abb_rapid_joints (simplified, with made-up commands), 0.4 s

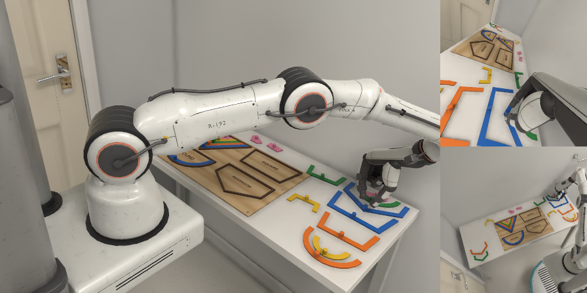R joints 34 71 40 0 106 -144, 668 -271 48, -13 4 -99, 31 95 0, 6, tips 21 47 177, 22 86 178, 9 62 105, -15 57 94, -30 55 84. Torso joints 551. Base. Camera -235 -553 690, 62 60 -51, 71 -70 3
MoveAbsJ [33.9,71.0,40.4,-0.2,106.2,-144.3], v10, fine, tool0;
g_MoveTo 6.1;
Set_thumb [21.4,46.6,176.9];
Set_index [22.2,86.1,178.3];
Set_middle [8.9,61.9,105.4];
Set_ring [-14.5,57.4,94.0];
Set_little [-30.2,55.4,84.3];
Set_torso [550.6];
Set_base [0.0,0.0,0.0];

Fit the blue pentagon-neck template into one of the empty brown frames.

MoveAbsJ [33.7,70.3,41.7,0.3,105.3,-144.1], v20, fine, tool0;
g_MoveTo 6.4;
Set_thumb [21.2,46.6,176.9];
Set_index [22.1,86.4,178.4];
Set_middle [8.8,61.9,105.5];
Set_ring [-14.6,57.4,93.9];
Set_little [-29.8,55.6,84.4];
